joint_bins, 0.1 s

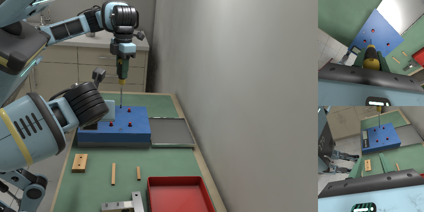R joints 105 82 -61 117 -39 70 -59, 409 -262 1037, 0 83 -56, 100 0 1, 48. L joints 140 19 -85 90 -71 101 -80, 489 49 1051, 0 0 -100, 43 -90 -1, 33. Torso joints 356. Base. Camera 463 -920 1393, 17 89 -43, 99 -14 9

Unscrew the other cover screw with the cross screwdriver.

128 128 128 128 128 128 128 112 127 132 130 130 127 130 87 1 128 128 128 128
